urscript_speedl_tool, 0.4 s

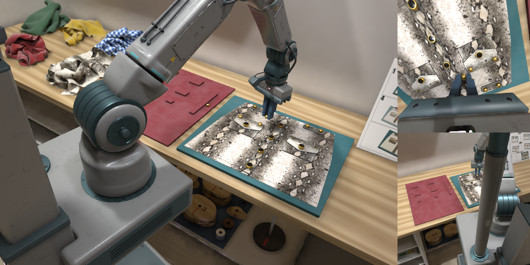R 251 632 900, -1 100 0, -60 0 80, 12. Base. Camera 712, 2 62 78, 100 -4 0

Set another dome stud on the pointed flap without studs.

speedl(in_tool([-0.064, -0.167, 0.020, 0.00, 0.00, -0.68]), a=5)
rq_move(255)
set_base([0.000, 0.000, 0.000])
